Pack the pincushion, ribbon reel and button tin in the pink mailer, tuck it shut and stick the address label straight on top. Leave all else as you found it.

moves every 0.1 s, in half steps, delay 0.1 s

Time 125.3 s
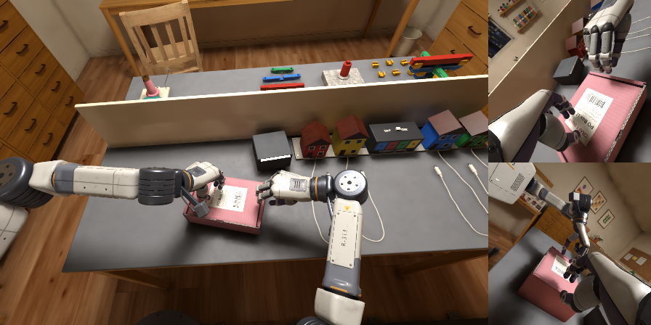C556 R507648313452586514415450518022t515528624i524565625m506565625r490540566l478539559e525631230 L468648322501600503439503421030t515476624i524431625m506431625r490459566l479461559e369605310

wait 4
L500500498
hold
L500500498
hold
hold
R500512500 L500506500
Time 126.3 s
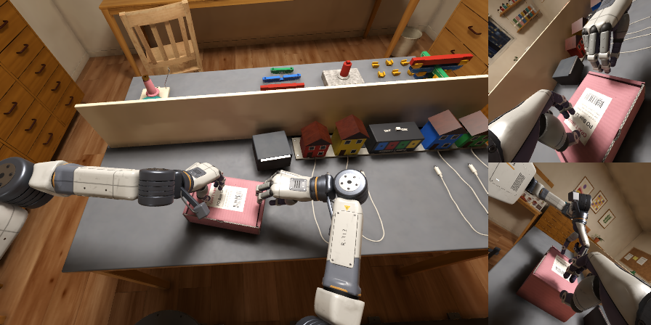C556 R507648313452587514415450518022t515528624i524565625m506565625r490540566l478539559e525631231 L468648321501600503438503421030t515476624i524431625m506431625r490459566l479461559e369605310

R500524500 L502514502
R498530502500498500500 L501518504
R496528501 L501518504500498500500e500502500
R489518502 L502518502
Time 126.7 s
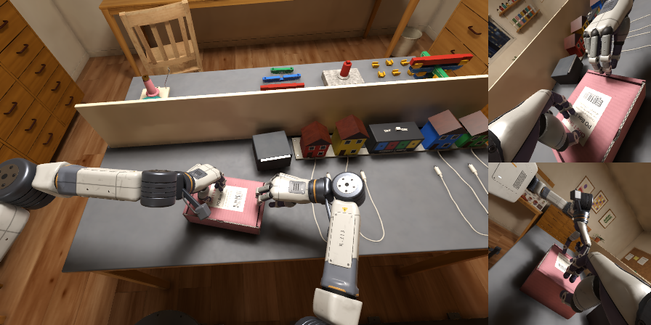C556 R506652313452587514415450517022t515528624i524565625m506565625r490540566l478539559e524632231 L468651322501600503438503421030t515476624i524431625m506431625r490459566l479461559e369607310

R485506503 L502516500
hold
L502506500
R500502502 L512506501
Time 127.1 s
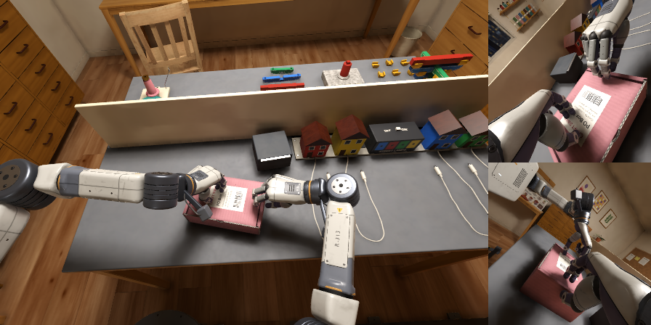C556 R504654313452587514415450517022t515528624i524565625m506566625r490540566l478539559e524633231 L468653322501600503439503421030t514476624i524431625m506431625r490459566l479461559e369607310

L523506497
L532506493
L539506490t503498500
L541506491
